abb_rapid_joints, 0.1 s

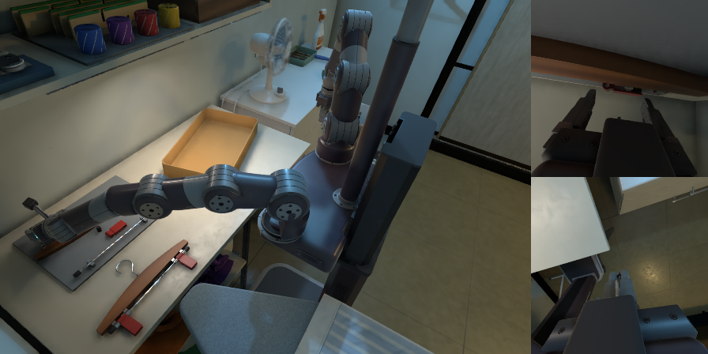R joints 62 14 21 113 -1 31 -56, 214 -482 953, 0 -1 -100, -9 -100 1, 8. L joints 34 83 5 34 74 31 84, 708 492 861, 81 -6 -59, 7 100 1, 82. Torso joints 701. Base. Camera -137 708 1678, 33 -66 -67, -85 -51 8
T_ROB_R: MoveAbsJ [62.3,13.8,21.3,113.3,-0.7,31.1,-56.3], vmax, fine, tool0;
T_ROB_R: g_MoveTo 7.8;
T_ROB_L: MoveAbsJ [34.1,83.5,5.0,34.5,73.6,31.3,83.8], vmax, fine, tool0;
T_ROB_L: g_MoveTo 82.0;
Set_torso [701.3];
Set_base [0.0,0.0,0.0];

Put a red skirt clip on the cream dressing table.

T_ROB_R: g_MoveTo 0.2;
T_ROB_L: MoveAbsJ [33.9,85.2,4.8,33.2,74.1,30.8,83.4], vmax, fine, tool0;
